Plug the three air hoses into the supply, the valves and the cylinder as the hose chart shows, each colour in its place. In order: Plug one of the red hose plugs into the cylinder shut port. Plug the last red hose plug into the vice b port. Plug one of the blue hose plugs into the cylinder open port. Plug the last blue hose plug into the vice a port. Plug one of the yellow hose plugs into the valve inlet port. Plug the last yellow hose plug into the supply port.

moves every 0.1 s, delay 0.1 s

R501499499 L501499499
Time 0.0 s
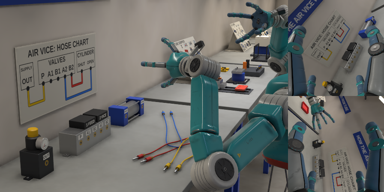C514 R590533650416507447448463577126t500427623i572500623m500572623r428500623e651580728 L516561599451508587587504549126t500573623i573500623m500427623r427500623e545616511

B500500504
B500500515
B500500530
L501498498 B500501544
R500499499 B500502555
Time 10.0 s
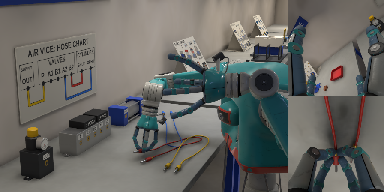C514 R501642639484597482505483402011t500490621i511500622m500515624r485500623e524601718 L518561513403508524524504597126t500573623i573500623m500427623r427500623e602616475

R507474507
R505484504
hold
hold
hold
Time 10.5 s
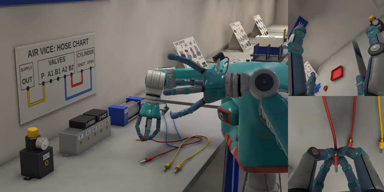C514 R502637641484597482505483402011t500490621i511500622m500515624r485500623e524598720 L518561513403508524524504597126t500573623i573500623m500427623r427500623e602616475

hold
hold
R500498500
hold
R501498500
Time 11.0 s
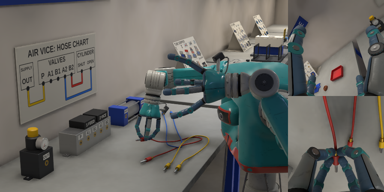C514 R502637641484597482505483402011t500490622i511500622m500515624r485500623e524598720 L518561513403508524524504597126t500573623i573500623m500427623r427500623e602616475

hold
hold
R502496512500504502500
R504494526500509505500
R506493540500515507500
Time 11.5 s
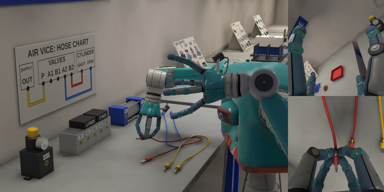C514 R503635648478596484497483401011t500490622i511500622m500515624r485500623e526597725 L518561513403508524524504597126t500573623i573500623m500427623r427500623e602616475

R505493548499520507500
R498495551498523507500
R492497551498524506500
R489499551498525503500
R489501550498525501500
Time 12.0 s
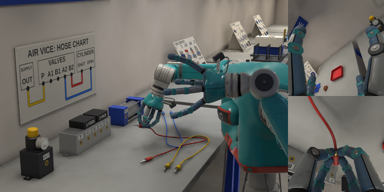C514 R501634673464593493461478411011t500490622i511500622m500515624r485500623e541594745 L518561513403508524524504597126t500573623i573500623m500427623r427500623e602616475

R493503552498525500500
R500503553497524499500
R510503552497523496500
R518502550497522494500
R522503548496522492500
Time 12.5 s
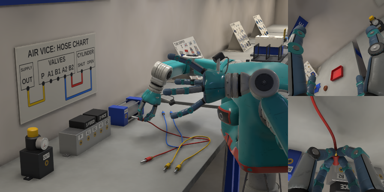C514 R503636702469595504425478438011t500490622i511500622m500515624r485500623e560588759 L518561513403508524524504597126t500573623i573500623m500427623r427500623e602616475

R522505547496521489500
R510509547495519486500
R495512545493517485500
R486512532495510490500
R484510517499503496500
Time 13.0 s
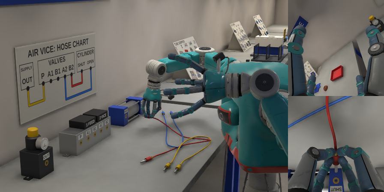C514 R505642725491600501406492467011t500490621i511500622m500515624r485500623e571584763 L518561514403508524524504597126t500573623i573500623m500427623r427500623e602616475

R490505507
R497501502500500500500
hold
hold
R491497499500500501500e493500498
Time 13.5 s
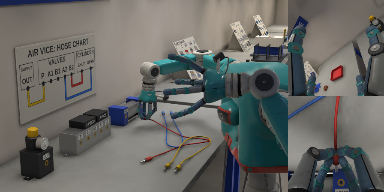C514 R503643727492600501406493467011t500490621i511500622m500515624r485500623e569586763 L518561513403508524524504597126t500573623i573500623m500427623r427500623e602616475

R482497500
R479497502499500501500
R481498504
R486498504
R490499503
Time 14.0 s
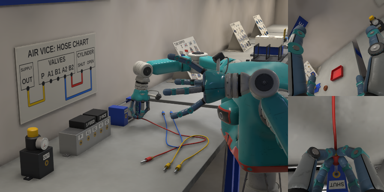C514 R493642728491600500406492467011t500490621i511500622m500515624r485500623e562588760 L518561513403508524524504597126t500573623i573500623m500427623r427500623e602616475

R492499503
R494498503
R496498502t500509495i485500491m500480489r521500489
Rt500511493i483500489m500477486r523500486
Rt500512492i481500487m500475484r525500484
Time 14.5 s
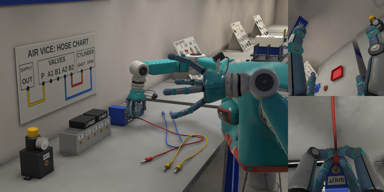C514 R490643729491600500406492467011t500490621i511500622m500515624r485500624e561589759 L518561513403508524524504597126t500573623i573500623m500427623r427500623e602616475

Rt500513492i480500487m500474484r526500484
R499498500t500516490i476500483m500471480r530500480
R497498501t500520485i470500476m500465472r536500472
R494498503t500521485i470500475m500464471r537500471
R491498504i469500474m500464470
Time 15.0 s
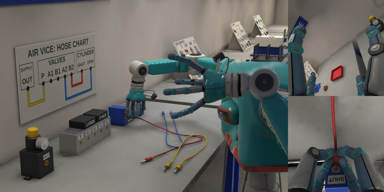C514 R489642730492600499406492467011t500490621i511500622m500515624r485500624e560590759 L518561513403508524524504597126t500573623i573500623m500427623r427500623e602616475

R488498505t500521484r537500470
R487499506
R486498506501500502500
R485499506502500506500
R487499505504500509500
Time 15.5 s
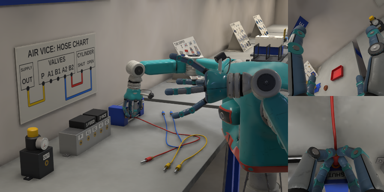C514 R486643731489599501406490467011t500490621i510500622m500514624r485500624e558591758 L519561513403508524524504597126t500573623i573500623m500427623r427500623e602616475

R488499505505501513500
R487500505506501514500
R487499505504501512500
R488498505502501508500
R491498503502501506500
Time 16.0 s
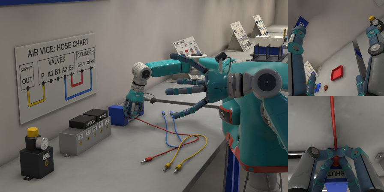C514 R485643732476597507408480466010t500491620i510500621m500515624r485500624e562590760 L519561513403507524524504597126t500573623i573500623m500427623r427500623e602616475

R494498501
R498498500
R502498498
hold
R502498498
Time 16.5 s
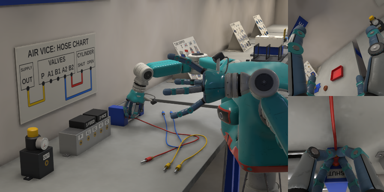C514 R486643731474596509409478466010t500491620i510500621m500515624r485500624e564589761 L518561514403508524524504597126t500573623i573500623m500427623r427500623e602616475

R502498498
hold
Rt500519487i471500476m500464470r536500470
R501498498t500512492i480500485m500473480r527500480
R500498499t500496500i500500497m500493494r507500494
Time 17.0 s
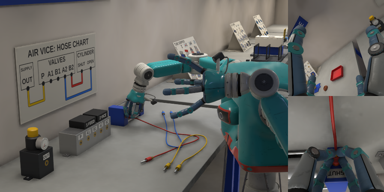C514 R486643731473596509409478466011t500491620i510500621m500515624r485500624e564589761 L518561514403508524524504597126t500573623i573500623m500427623r427500623e602616475

R500497499t500484503i515500502m500509499r490500499
R501494498t500482503i518500502m500512499r488500499
R505486496t500482503i517500503m500514501r487500500
R509476493t500493501i508500501m500509500r493500500
R516471479501495502500t500499501i502500501m500503501r498500501
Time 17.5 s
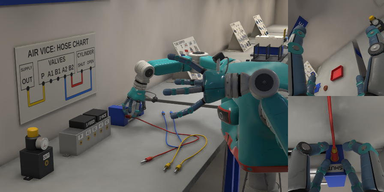C514 R488636728472596509409476465043t500471623i527500623m500527623r473500623e565586761 L518561513403508524524504597126t500573623i573500623m500427623r427500623e602616475

R520473465502490503500t500502500
R521482455503486504500t500502500i499500500m500499500
R519490450503483504500m500499500e490498495
R516496448504481503500
R512498447504479502500
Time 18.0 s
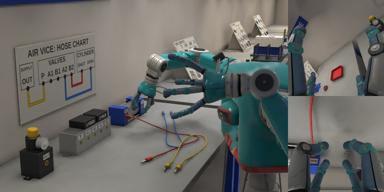C514 R497630706464593506423474441040t500473623i527500623m500527623r473500624e561584759 L518561513403508524524504597126t500573623i573500623m500427623r427500623e602616474

R508498446503478502500
R504499446503478501500
R504500445503477500500
R506500445502477500500
R510501447502477499500
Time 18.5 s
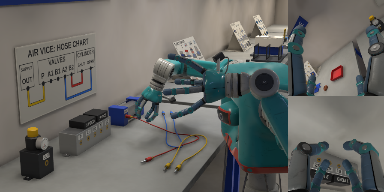C514 R501630673462592494459477412040t500473623i527500623m500527623r473500624e542591746 L518561513403508524524504597126t500573623i573500623m500427623r427500623e602616474

R514502448502477497500
R515503448501478496500
R513506448501479495500
R511510448502480493500
R509512450502482493500
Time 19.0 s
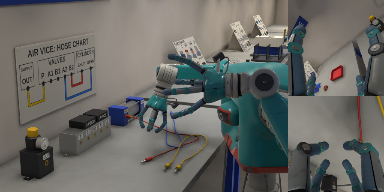C514 R508634644476596484495483402040t500473623i527500623m500527623r473500624e526596725 L518561513403508524524504597126t500573623i573500623m500427623r427500623e602616474

R506511461501486494500
R504508474501491495500
R502504487
hold
hold
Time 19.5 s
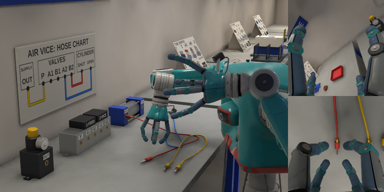C514 R509637634484597484505484401040t500473623i527500623m500527623r473500624e521598714 L518561513403508524524504597126t500573623i573500623m500427623r427500623e602616474

hold
hold
R497509495
R494521490
R495528491499499500500
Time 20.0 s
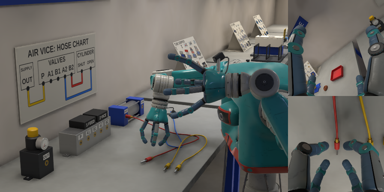C514 R508642632484597483505484401040t500473623i527500623m500527623r473500624e521601712 L518561513403508524524504597126t500573623i573500623m500427623r427500623e602616474

R497529495
R500523498500500500500
R500514500
R501506500
R501502500
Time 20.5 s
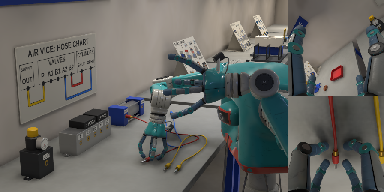C514 R507652631484597483506484402039t500474623i526500623m500527623r473500624e522607711 L518561513403508524524504597126t500573623i573500623m500427623r427500623e602616474

hold
hold
R501501500t500504501i496500501m500495500r506500500
R500500500
Rt500505500i496500500m500494499r506500499
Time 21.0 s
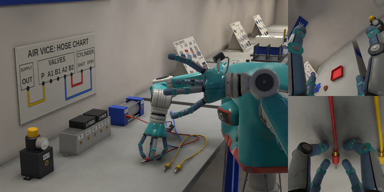C514 R507652631484597483506484401032t500478623i523500623m500523623r478500624e522607711 L518561513403508524524504597126t500573623i573500623m500427623r427500623e602616475

R500501500t500506500i495500500m500494500r506500500
R501502500t500505500i495500500m500495500r506500500
R501502500t500505500i495500500m500495500r505500500
Rt500505500i496500500m500495500r506500500
Rt500504500i496500500m500495499r506500499
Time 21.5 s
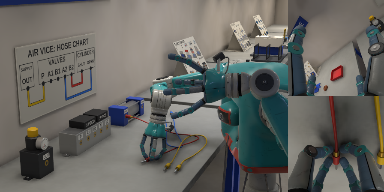C514 R507653631484597483506484402019t500485623i517500623m500517623r484500624e523607711 L518561513403508524524504597126t500573623i573500623m500427623r427500623e602616474

Rt500504500i496500500m500500499r501500499
Rt500499500i496500500m500500499
Rt500503498i495500498m500492497r509500496
Rt500509495i487500493m500482492r518500491
R500500500t500515491i480500487m500475486r526500485
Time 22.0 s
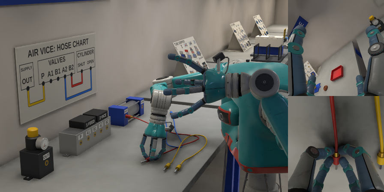C514 R507653631484597483506483402015t500488622i514500623m500516623r485500623e523607711 L518561513403508524524504597126t500573623i573500623m500427623r427500623e602616474

R501494501t500515491i478500486m500475485r526500484
R502485502
R504474504t500511494i483500490m500478488r522500487
R506468506t500509495i486500492m500482490r519500489
R507468507r519500490
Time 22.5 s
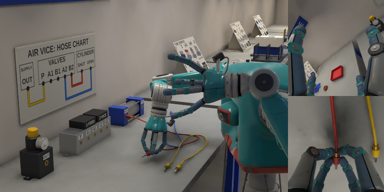C514 R509642633484597483506483402014t500489622i513500622m500516623r485500623e522602713 L518561513403508524524504597126t500573623i573500623m500427623r427500623e602616474

R506474506
R504485504
R502494501
hold
hold
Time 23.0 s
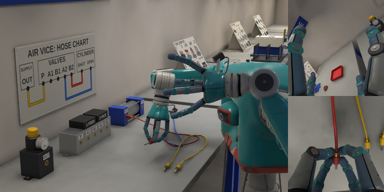C514 R510637634484597483506483402014t500489622i513500622m500516623r486500623e522598714 L518561513403508524524504597126t500573623i573500623m500427623r427500623e602616474

hold
hold
R497499511498506501500
R492500523497512502500
R489500531496518502500
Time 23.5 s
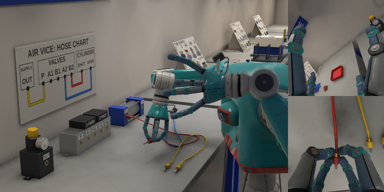C514 R508637639481597482497481402014t500489622i513500622m500516623r486500623e524599719 L518561513403508524524504597126t500573623i573500623m500427623r427500623e602616474

R488499534495523502500
R488500533495525502500
R488500532494525501500
R489500531494526500500e517500526
R489500530494526499500e516498522
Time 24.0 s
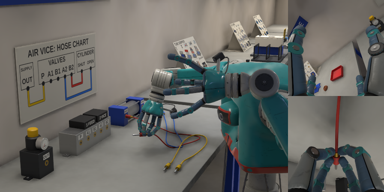C514 R501637658470594484450471418014t500489622i513500622m500516623r486500623e532600734 L518561513403508524524504597126t500573623i573500623m500427623r427500623e602616474

R488500530494525499500
R488500530493524499500
R486501531492524498500
R483503532492524498500
R478506532491524499500
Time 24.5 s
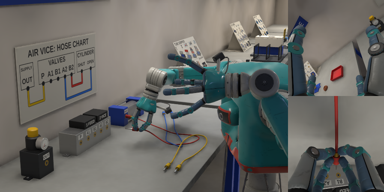C514 R492639675467593485419464454014t500489622i513500622m500516623r486500623e542601745 L518561513403508524524504597126t500573623i573500623m500427623r427500623e602616475

R474509532490522500500
R475510525493513500500
R480509515498505500500
R489505506
hold
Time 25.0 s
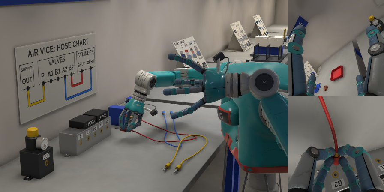C514 R482644684464592484412461472014t500489622i513500622m500516623r486500623e546603748 L518561513403508524524504597126t500573623i573500623m500427623r427500623e602616475

hold
hold
R495498503
R489498506499500500500
R487498506499501500500
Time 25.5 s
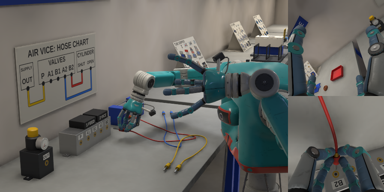C514 R480643686464592484412461472014t500489622i513500622m500516623r486500623e546603748 L518561513403508524524504597126t500573623i573500623m500427623r427500623e602616475

R488498506
R490498505
R492499504
R493499504
R494499503
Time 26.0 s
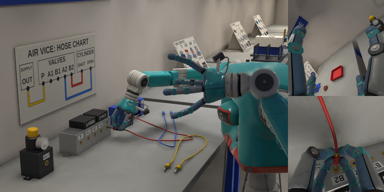C514 R474643688464592483412461473014t500489622i513500622m500516623r486500623e545603747 L518561513403508524524504597126t500573623i573500623m500427623r427500623e602616475

R496498502
hold
hold
hold
R496499502t500514492i479500487m500475485r526500484
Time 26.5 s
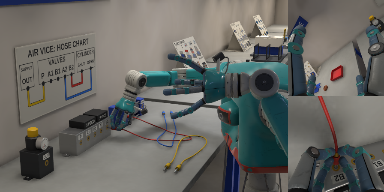C514 R473643689464592483412461473014t500489622i513500622m500516623r486500623e544603746 L518561513403508524524504597126t500573623i573500623m500427623r427500623e602616475

R492499504t500515491i478500485m500473483r527500482
R491498504i477500485r528500482
R488498506t500518488i474500481m500470479r531500478
R487499506t500520486i472500478m500467475r534500474
R487498507t500522484i469500475m500465472r536500471
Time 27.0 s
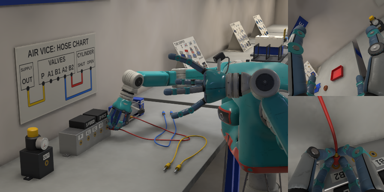C514 R470643690465592483412462472013t500489621i512500621m500516623r486500623e543603745 L519561513403508524524504597126t500573623i573500623m500427623r427500623e602616475

R485498507501501503500
R484499508502502505500i470500476
R487499506503502506500
R488498505503503507500
R488498505502503506500
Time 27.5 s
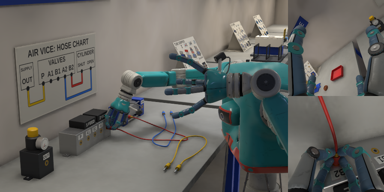C514 R467644691460591486414458472012t500490621i512500621m500516623r486500623e543604745 L519561513403507524524504597126t500573623i573500623m500427623r427500623e602616475

R488498505501502505500
R492498504
R496498502
R500498500
R503498499
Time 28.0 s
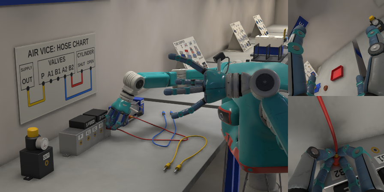C514 R467644691458590487415456473012t500490621i512500621m500516623r486500623e544604746 L518561513403508524524504597126t500573623i573500623m500427623r427500623e602616475

R503498498
hold
hold
R502498499t500518487i473500480m500468475r533500474
R501497499t500505495i488500492m500483488r517500488
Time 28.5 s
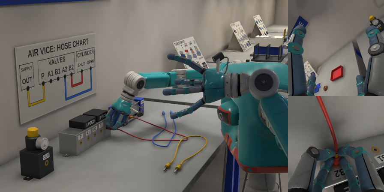C514 R468644691457589487415455473013t500490621i512500621m500516623r486500624e544604746 L518561513403508524524504597126t500573623i573500623m500427623r427500623e602616475

Rt500489501i507500501m500503498r496500498
R503494500t500484503i515500503m500511500r488500500
R509484502t500483503i516500503m500512501r487500500
R517476506501501500500t500491502i511500502
R529473512502505499500t500498500i504500500m500504500r496500500
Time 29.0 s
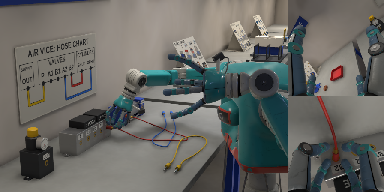C514 R473637693457589489414455474041t500472623i527500623m500527623r473500623e546601748 L518561513403508524524504597126t500573623i573500623m500427623r427500623e602616475

R541475518504510498500m500501500
R548482523505514497500e526477521
R549489526504516496500e529477520
R545494533501518496500
R540496540500519497500
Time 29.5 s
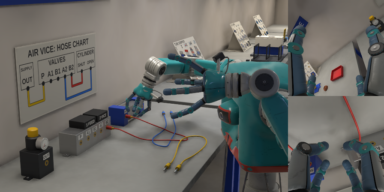C514 R495630706460592505408461494041t500473623i527500623m500527623r473500623e561589759 L518561513403508524524504597126t500573623i573500623m500427623r427500623e602616475

R532498547500519498500
R525499551499519499500
R522500552499518499500
R524500552500518499500
R528500549500518498500
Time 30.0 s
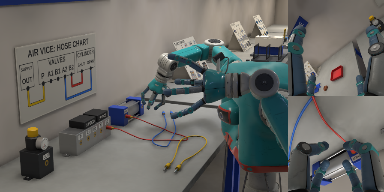C514 R510630733466593517411463527041t500473623i527500623m500527623r473500623e587569765 L518561513403508524524504597126t500573623i573500623m500427623r427500623e602616475

R532501547500518497500
R531503547500519495500e526466485
R527506549499519492500
R518510552498518490500
R510513553498517488500
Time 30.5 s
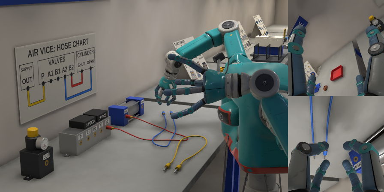C514 R525633760484596525422473557041t500473623i527500623m500527623r473500623e598553759 L518561513403508524524504597126t500573623i573500623m500427623r427500623e602616474

R503512542498513489500
R500509529498508492500
R500504514
hold
R500499500
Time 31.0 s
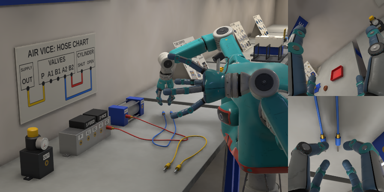C514 R526638773499597523428484568041t500473623i527500623m500527623r473500623e594560762 L518561513403508524524504597126t500573623i573500623m500427623r427500623e602616474

R500499500
hold
hold
R499510500
R497522500501499499500
R497529500
